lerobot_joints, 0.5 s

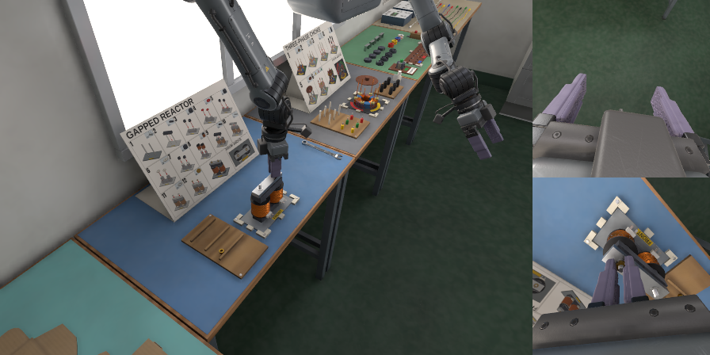R joints -17 104 -55 131 -19 -26 -133, 128 -434 139, 0 0 -100, 87 -50 0, 12. L joints 34 15 -69 94 19 -75 51, 563 0 209, 71 0 -71, 0 -100 0, 94. Torso joints 579. Base. Camera 647 -1016 799, -52 54 -66, 73 68 -1
{"right_j1.pos": -16.8, "right_j2.pos": 104.0, "right_j3.pos": -54.8, "right_j4.pos": 131.5, "right_j5.pos": -19.3, "right_j6.pos": -25.9, "right_j7.pos": -132.9, "right_grip.pos": 13, "left_j1.pos": 33.7, "left_j2.pos": 15.5, "left_j3.pos": -68.6, "left_j4.pos": 93.7, "left_j5.pos": 19.2, "left_j6.pos": -74.8, "left_j7.pos": 50.7, "left_grip.pos": 100, "t1.pos": 578.9, "forward.pos": 0.0, "left.pos": 0.0, "turn_left.pos": 0.0}

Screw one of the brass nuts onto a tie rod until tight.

{"right_j1.pos": -12.7, "right_j2.pos": 103.3, "right_j3.pos": -58.3, "right_j4.pos": 131.5, "right_j5.pos": -20.1, "right_j6.pos": -26.3, "right_j7.pos": -68.9, "right_grip.pos": 10, "left_j1.pos": 33.7, "left_j2.pos": 15.5, "left_j3.pos": -68.6, "left_j4.pos": 93.7, "left_j5.pos": 19.2, "left_j6.pos": -74.8, "left_j7.pos": 50.7, "left_grip.pos": 100, "t1.pos": 578.9, "forward.pos": 0.0, "left.pos": 0.0, "turn_left.pos": 0.0}
